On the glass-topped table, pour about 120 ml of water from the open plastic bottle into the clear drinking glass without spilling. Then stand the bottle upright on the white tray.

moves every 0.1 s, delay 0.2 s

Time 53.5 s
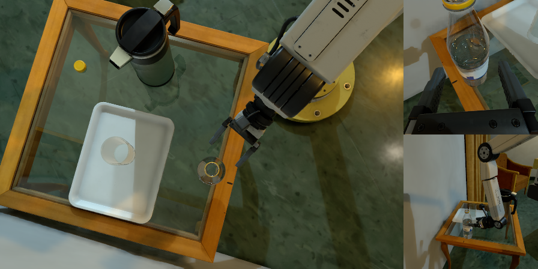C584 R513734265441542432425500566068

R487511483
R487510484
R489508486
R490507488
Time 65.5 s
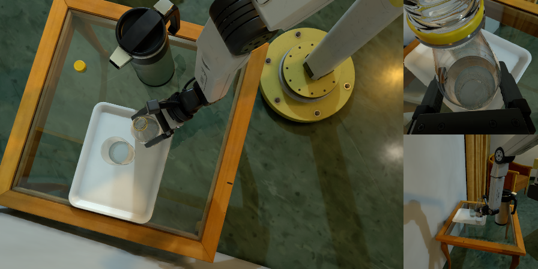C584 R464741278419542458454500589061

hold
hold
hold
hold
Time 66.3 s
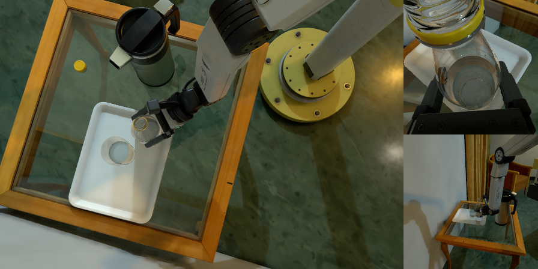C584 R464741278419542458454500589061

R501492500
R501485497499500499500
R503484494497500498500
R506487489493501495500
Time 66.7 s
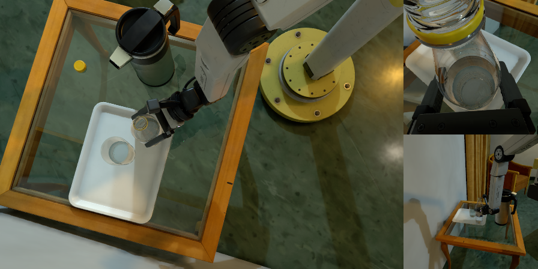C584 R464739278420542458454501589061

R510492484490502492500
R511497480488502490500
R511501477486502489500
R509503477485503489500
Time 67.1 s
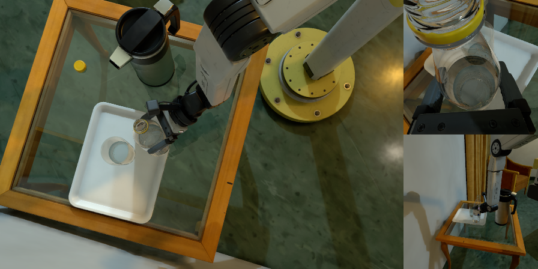C584 R468734273423544455456514589061

R506503477485503489500
R503504477485502488500
R500504477485502488500
R497504478485502488500
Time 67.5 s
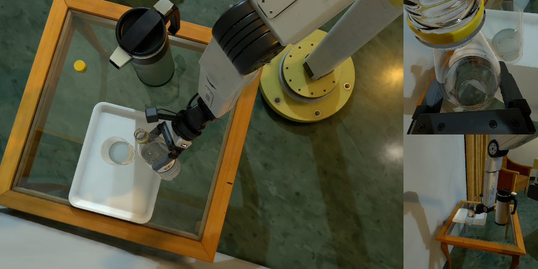C584 R471736263428546448464540584061

R494504479485502488500
R491505480485502488500
R488504480485503488500
R486505481485503488500
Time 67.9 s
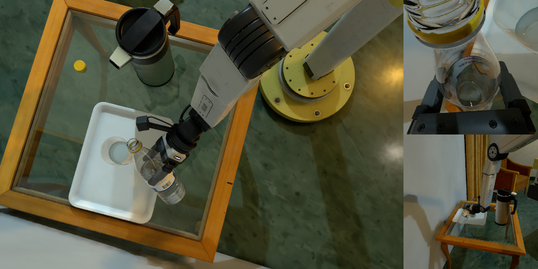C584 R469738254435546440476563574061

R485504482485502488500
R488503485485501489500
R492500488484501489500
R497498492485501489500
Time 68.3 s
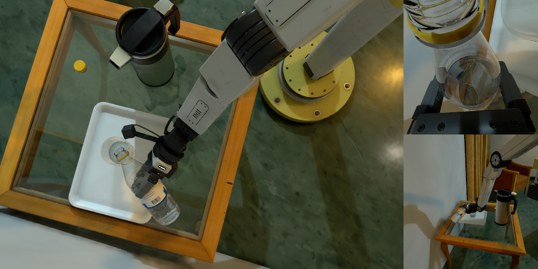C584 R463740246440543432490580559061

R500496495487500490500
R501497497490500493500
R501498498493500496500
R501499499496500498500
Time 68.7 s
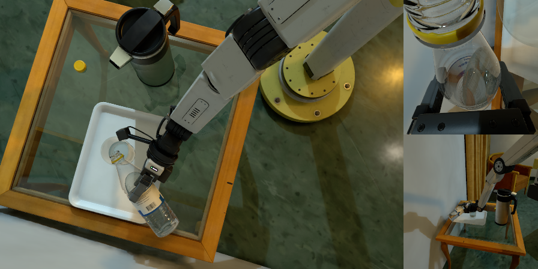C584 R462739243446537425503591542061

hold
hold
R500496500496501498500
R500492499493501496500
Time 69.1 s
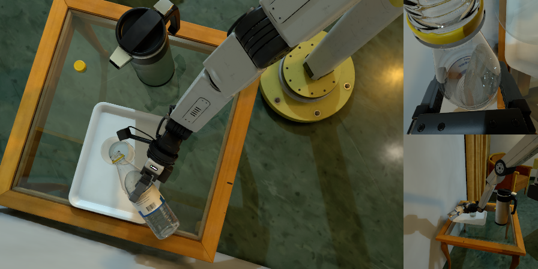C584 R462739242446535423505592538061

R500488499490500493500
R501487499488500492500
R500488499489500493500
R500491500492500495500
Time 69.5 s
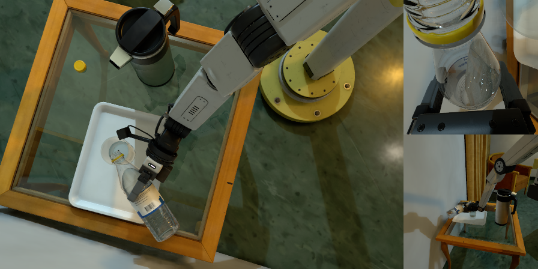C584 R463736242448530420512595528061

R500494500495500497500
R500497500497500498500
R500498500498500499500
R500498500498500499500
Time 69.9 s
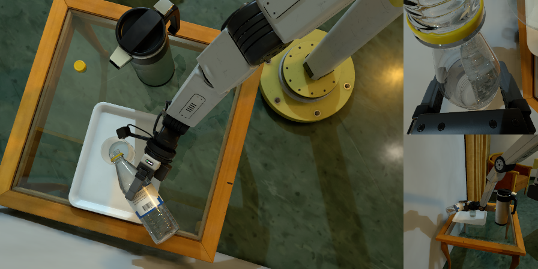C584 R463733242450525417518597518061

hold
hold
hold
hold
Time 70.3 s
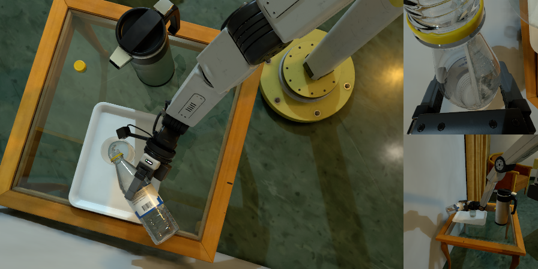C584 R463732242450524417519597517061

R500502500502500501500
R500504501504500503500
R500508501508500505500
R500512501511500507500
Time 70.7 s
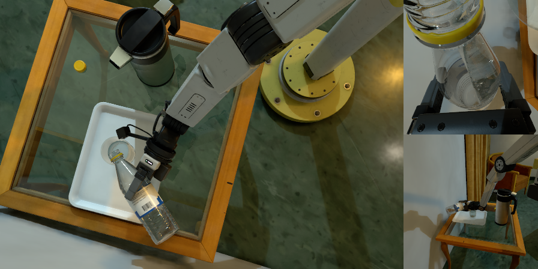C584 R462733242450526417518597519061

R501513502514500509500
R503511504515500511500
R506506508515499511500
R509502512515498511500
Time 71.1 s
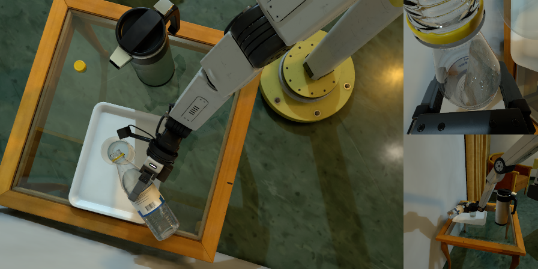C584 R463738243446534423507593536061

R512498515514498511500
R513496517514498511500
R512495518514498512500
R510496518514498512500
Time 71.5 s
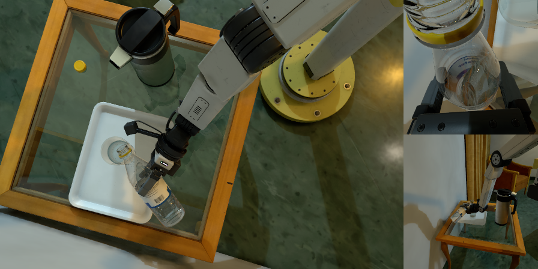C584 R467738248442541430491583555061

R508496518514498511500
R506496518514498511500
R503496519514499512500
R501496519514499512500
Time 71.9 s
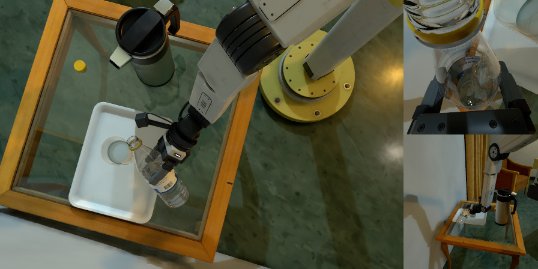C584 R471737256437545437476566571061

R499497519514498511500
R497497520515498511500
R495497520515498511500
R494497520514498511500
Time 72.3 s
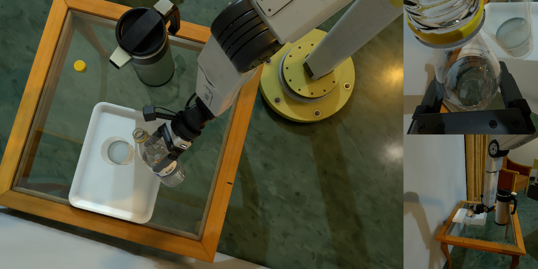C584 R471735264430546445464544583061

R491498520514498512500
R490498520514498512500
R489500518513498510500
R491504515511499508500
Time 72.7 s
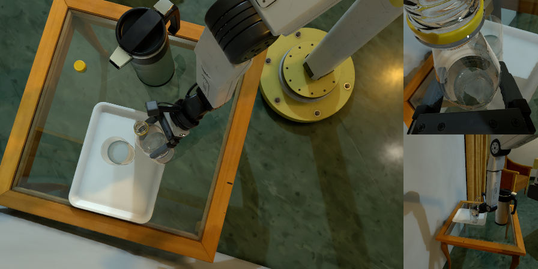C584 R468735272424544453457518588061

R493509510507499506500
R496511506504500503500
R499512503501500501500
R500510501
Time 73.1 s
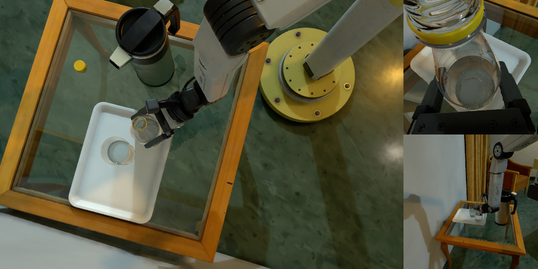C584 R464737278420542458454501589061

R500507500
R500503500
hold
hold
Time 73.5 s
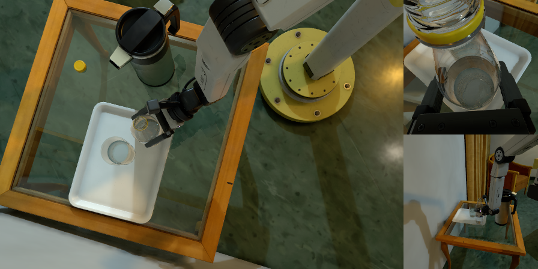C584 R464741278419542458454500589061

hold
hold
hold
hold
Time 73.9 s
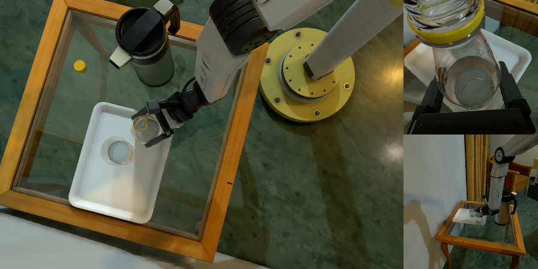C584 R464741279419542458454500589061

hold
hold
hold
R500501500501500500510
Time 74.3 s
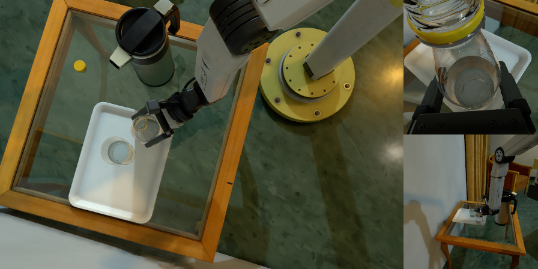C584 R464741279419542458454500589061

hold
hold
hold
hold
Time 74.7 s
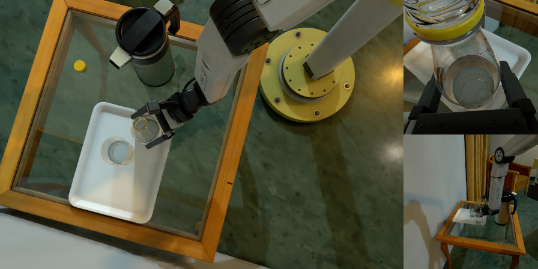C584 R464741279419542458454499589068

hold
R503498501
R507496503
R512493506
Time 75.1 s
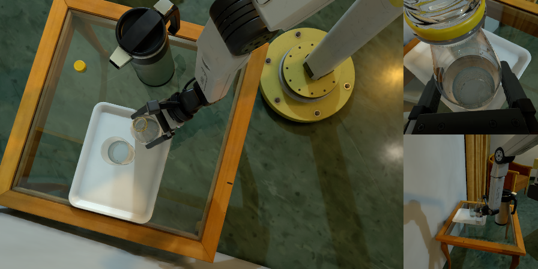C584 R464741279419542458454499589068

R518490509
R524485513
R529482515
R532479517
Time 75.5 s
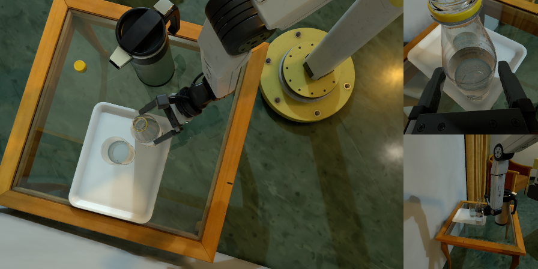C584 R470737282419542458454499589068

R531479516
R524484513
R516490508
R507495504
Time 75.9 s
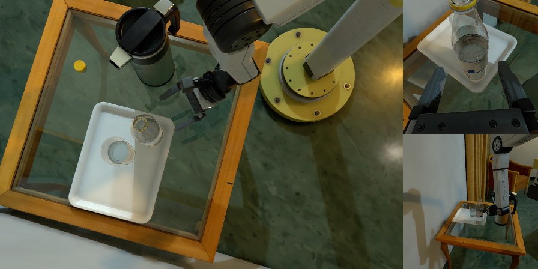C584 R483729288420542458454500589068

R502498501
hold
hold
hold
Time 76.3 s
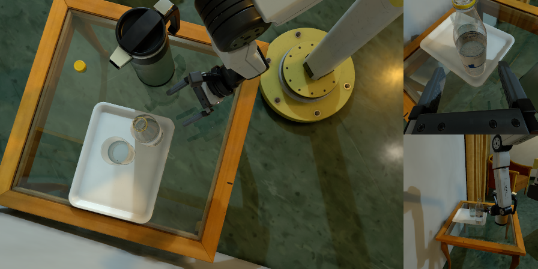C584 R486727290419542458454500589068

hold
hold
hold
hold
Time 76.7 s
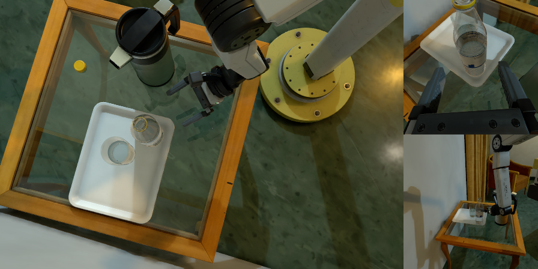C584 R486727290419542458454500589068

hold
hold
hold
hold
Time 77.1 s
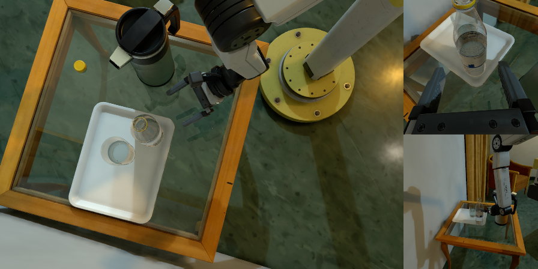C584 R486727290419542458454500589068

hold
hold
hold
hold
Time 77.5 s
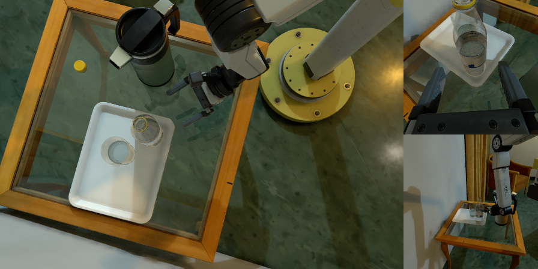C584 R486727290419542458454500589068

done
